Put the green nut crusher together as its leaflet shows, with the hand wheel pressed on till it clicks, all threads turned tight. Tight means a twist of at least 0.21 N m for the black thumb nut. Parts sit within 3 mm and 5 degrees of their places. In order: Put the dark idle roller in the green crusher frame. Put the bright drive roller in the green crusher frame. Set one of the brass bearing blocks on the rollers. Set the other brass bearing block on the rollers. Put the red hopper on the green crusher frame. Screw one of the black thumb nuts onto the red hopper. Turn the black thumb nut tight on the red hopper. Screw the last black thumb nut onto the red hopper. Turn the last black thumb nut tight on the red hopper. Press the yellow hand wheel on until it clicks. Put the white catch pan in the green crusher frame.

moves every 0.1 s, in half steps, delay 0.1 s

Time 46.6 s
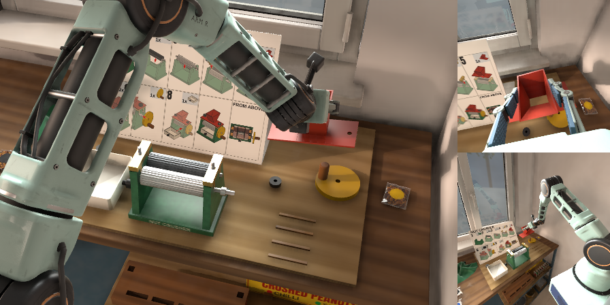C545 R544687469527561574596489474071e476580386

R422444458
R413454468
R407460474499500503500
R402468477
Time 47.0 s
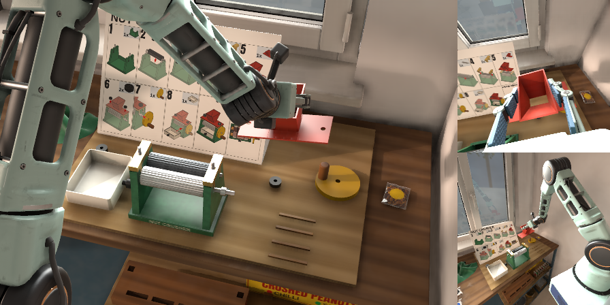C545 R526676460528561574596488474071e463566379

R399476479500498504500
R399484479501498506500
R400490476500500507500
R398496470500500507500
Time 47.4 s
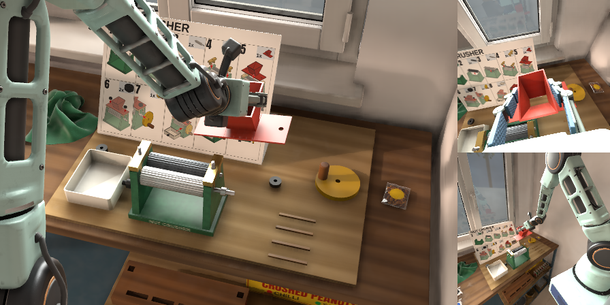C545 R505672455525562574596491474071e451557371

R401502466501500509500
R407512462499498510500e455488476
R412520462499498510500
R437526472500500507500
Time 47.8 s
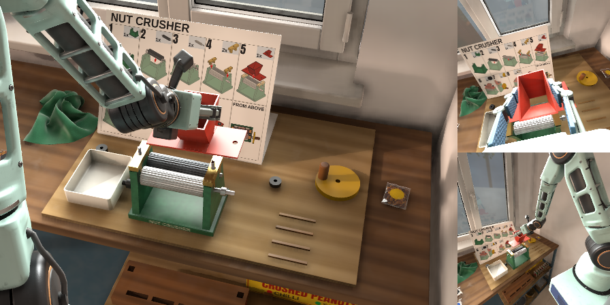C545 R483674447521564574597497475071e440553364

R460530480500500507500
R482520490
hold
hold
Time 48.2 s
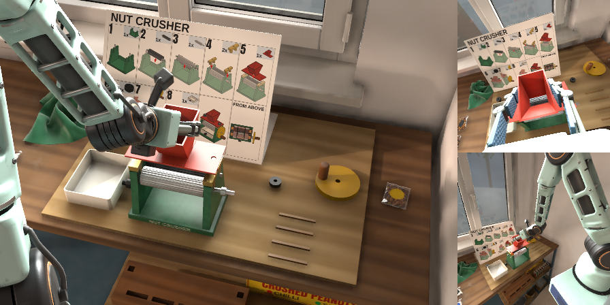C545 R476679444519565574597501475071e435554365

hold
R498498501
R497502502
R497506502501500497500
R498508501
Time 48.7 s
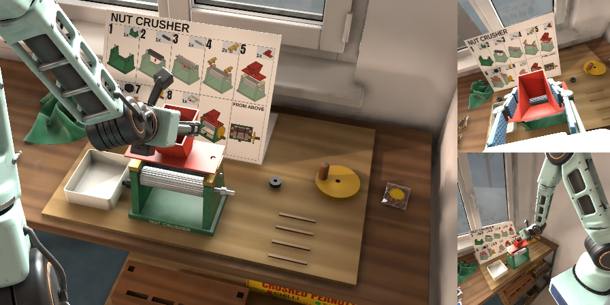C545 R475679444519565574597501475071e434555366

R500510500
R500510500
R500510500
R500508500
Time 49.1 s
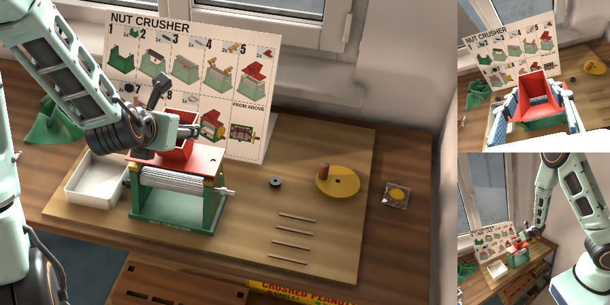C545 R475681444519564574597500475071e434556368

R500508500
R500510500
R500510500
R500508500
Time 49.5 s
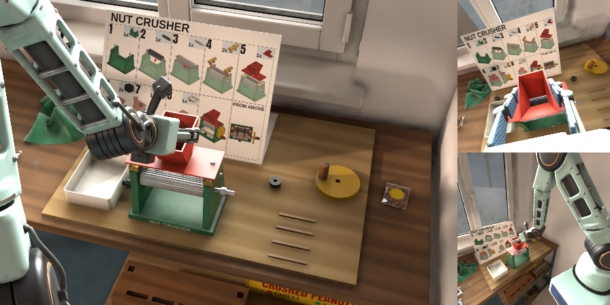C545 R475684444519564574597500475071e433558371

R500508500
hold
hold
R500500500500500500500
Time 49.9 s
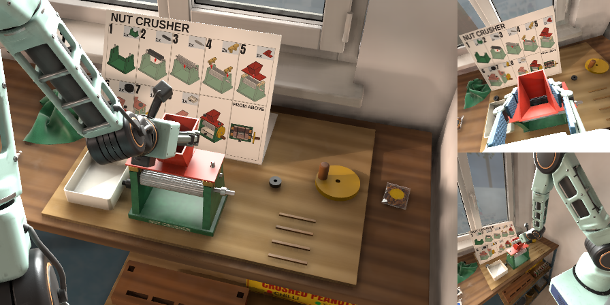C545 R475685444519564575597501475071e433559372

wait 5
R500500500500500500515
hold
hold
hold
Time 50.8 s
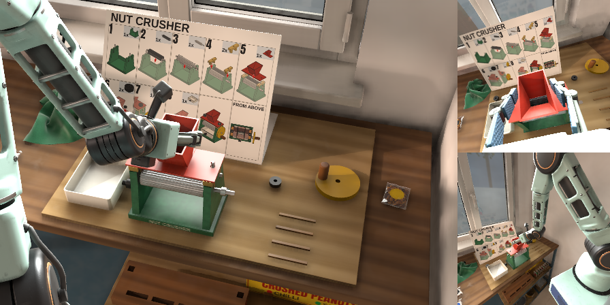C545 R475685444519564575597501475086e433560372

hold
hold
R499476494497500499500
R500452493496502500500
R513444513489504504500
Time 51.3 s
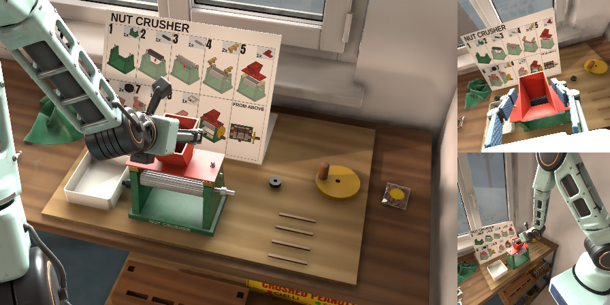C545 R475680444520565574597500474086e434555366

R526452540479506508500
R538470552478506506500
R543488549481506504500
R540502544482506506500
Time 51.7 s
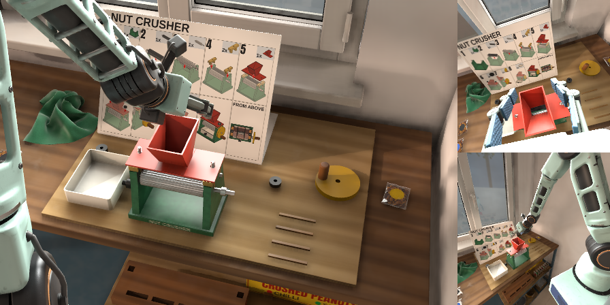C545 R481673452520575564595500470086e441550360

R541510538484504505500
R545516532486504504500
R541520527487504505500e599526513
R545526524485504506500
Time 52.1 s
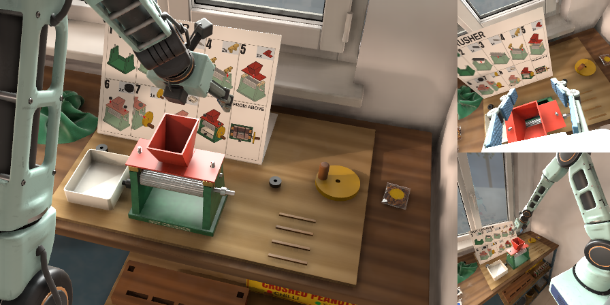C545 R490676460519582553594500467086e458553363

R562540521482506509500
R569556517477508512460
R570564512477508512460
R569568506476508510460
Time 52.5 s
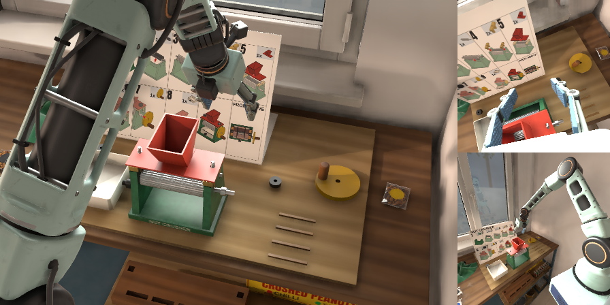C545 R504685464516591539592500461082e481564368

R566572498476508510467
R562576495477508512500
R559578490477508512500
R553580487477508512500
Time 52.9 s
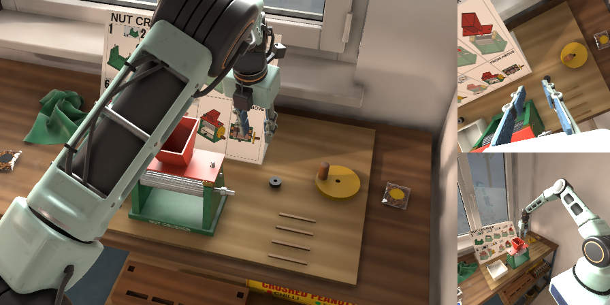C545 R519701463509598519590500456044e496583376

R546580487478508511500
R536578486480506510500
R522564489484504508500
R510544494489504504500
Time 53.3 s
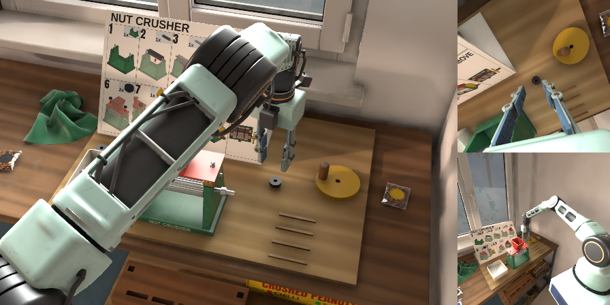C545 R528718460501600502587501451044e502605383

R503520498
hold
hold
hold
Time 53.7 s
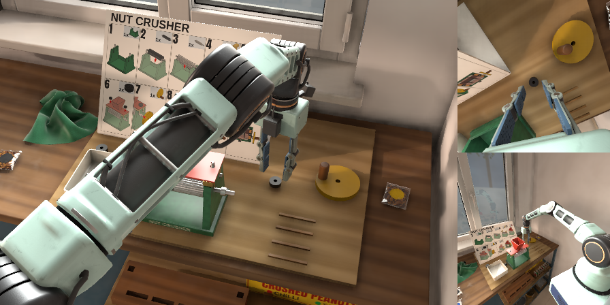C545 R528723459500600499587500450044e502614386

hold
R503522501
R504544502503502501500
R501550502
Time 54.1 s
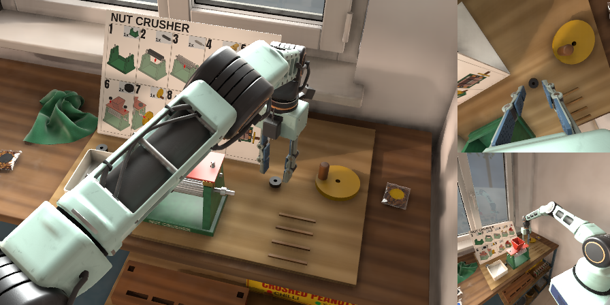C545 R529727460499600500586500450044e502617387

R501538502
R500520500
R500506500
hold
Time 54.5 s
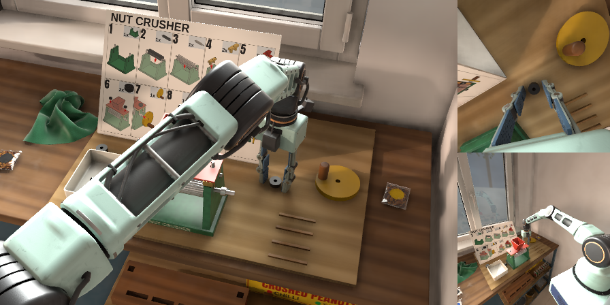C545 R529733460499600500586501449044e502621387

R500500500500500500471
hold
hold
hold
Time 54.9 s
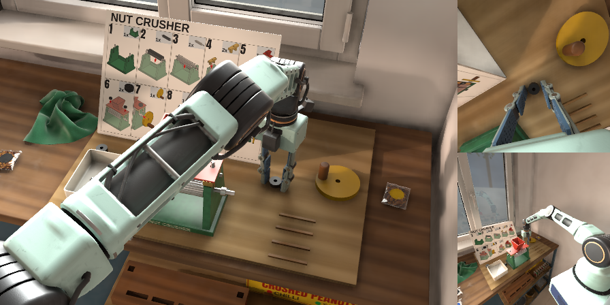C545 R529733460499600500586501449032e502621387

hold
hold
hold
hold
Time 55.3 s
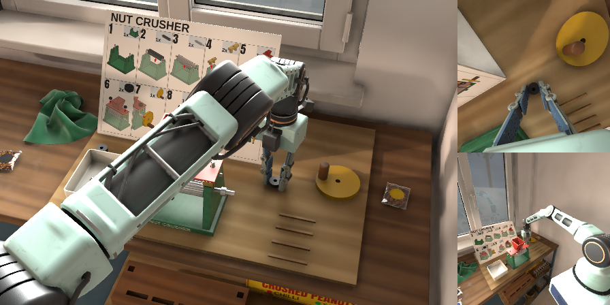C545 R529733460499600500586501449026e502621387

R494472494500498500500
R486442488500494500500
R475420478500492500500
R465414472498492501500
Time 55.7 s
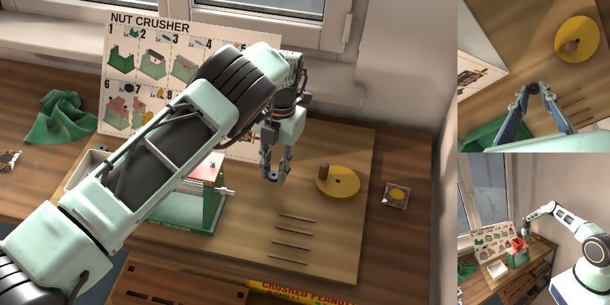C545 R526722457500600501588500453026e503608384

R463414469498492501500
R462414467498492501500
R460412468497492502500
R457412467497490502500
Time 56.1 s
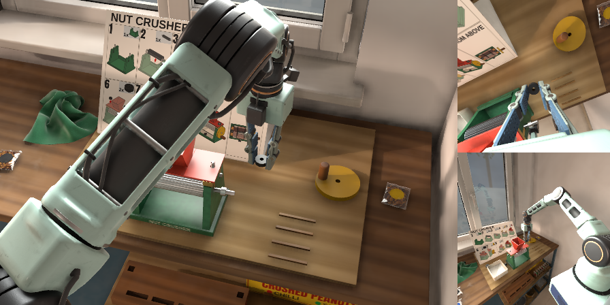C545 R519705451500600501590500457026e501593378

R451422469497490502500
R441432468499492503500
R427452464499492503500
R420476464498492501500
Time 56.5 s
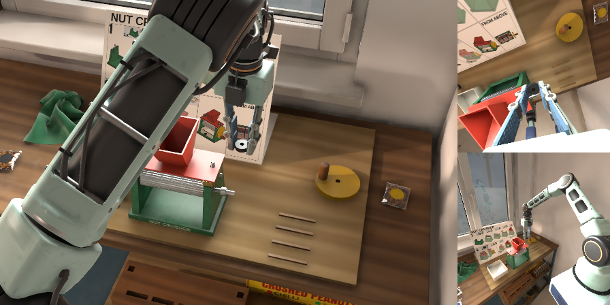C545 R507689444500600501593501464026e496576370

R441504475498494501500
R464522487498494501500
R485520495
hold
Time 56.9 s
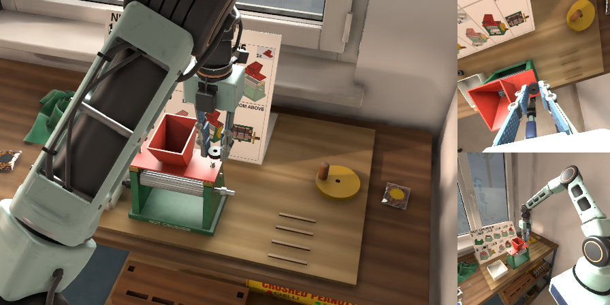C545 R495690439500600500595500468026e492570367

hold
hold
R500500500
R497504499
R497506499
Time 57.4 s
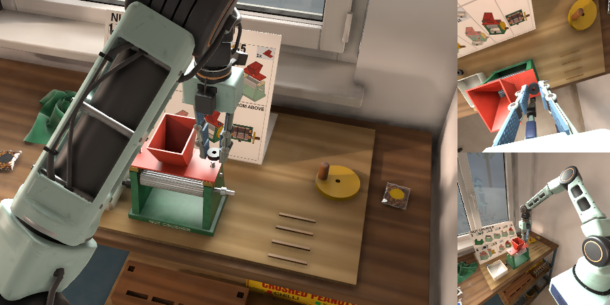C545 R495690439499600500595501468026e492570367

R498508501
R498510501
R498510501
R500510500
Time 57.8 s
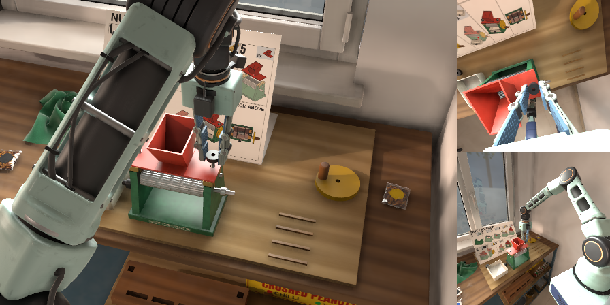C545 R495692440499600500595501468026e492571368

R500508500
R500500500
hold
hold
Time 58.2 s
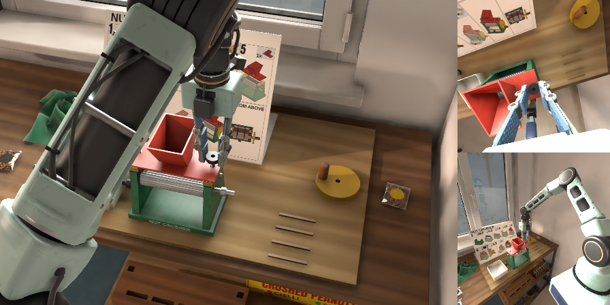C545 R495693440499600500595501468026e492572368

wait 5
R502502499
R502506499
R500510500
R500514500
R501500502
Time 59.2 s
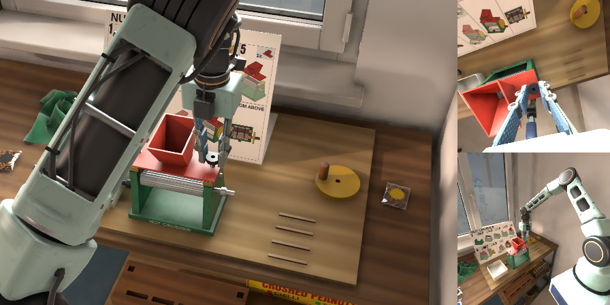C545 R495695439499600500595501468026e492572369

hold
hold
hold
hold
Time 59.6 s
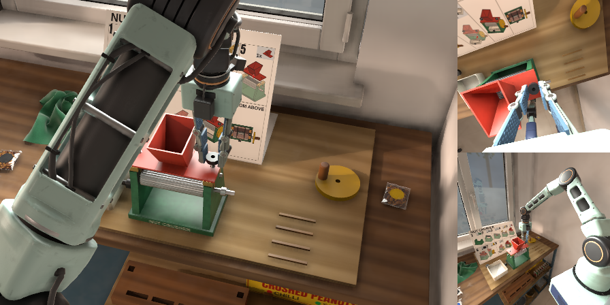C545 R495693439499600500595501468026e492572369

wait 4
R501504502
R501508502
R501510502
R501510502
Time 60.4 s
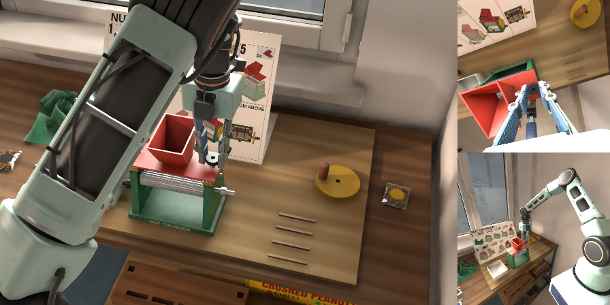C545 R495694439499600500595501468026e492572369

hold
hold
hold
R503500501502546499500
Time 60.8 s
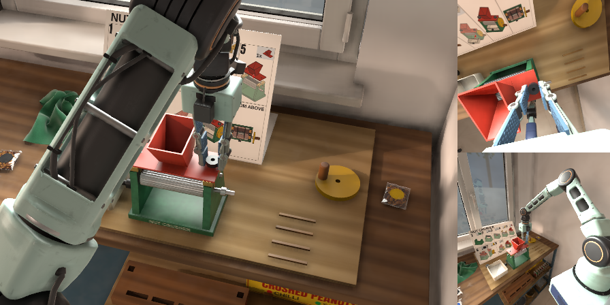C545 R495695439499600500595501468026e492573369

R503500501501592497500
R503500501499610498500
R503500501499608498500
R503500501499610498500
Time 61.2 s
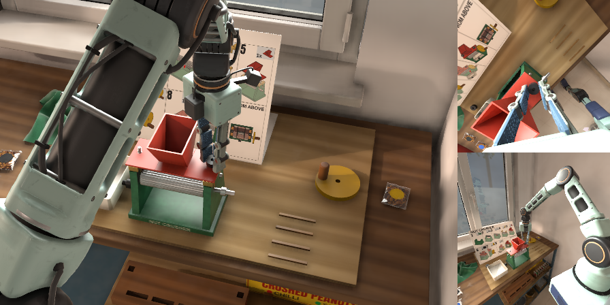C545 R494695439499600500557501418026e488571371

R503500501499608498500
R503500501499608498500
R503500501499610498500
R503500501499610498500
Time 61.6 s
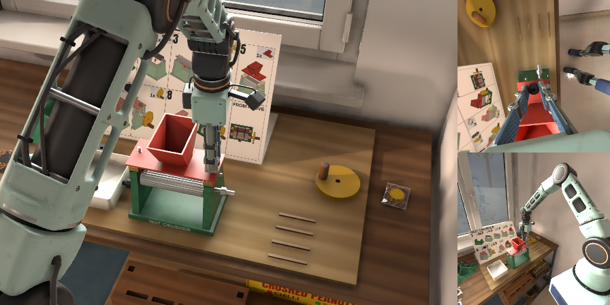C545 R494695439499600500479500402026e481569373

R503500501499608498500
R502500499499608498500
R502500499497608499500
R502500499497610499500
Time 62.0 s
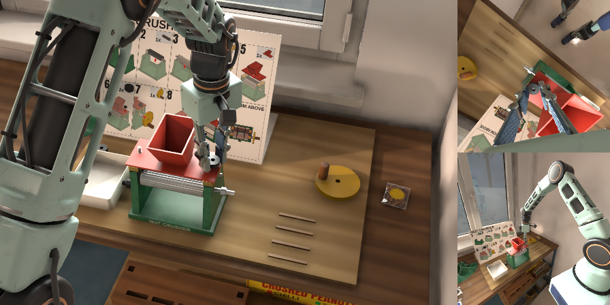C545 R494696439499600501414500449026e474567376

R502500499497608499500e459502517
R502500499500608500500
R502500499499608498500
R500498500499610498500
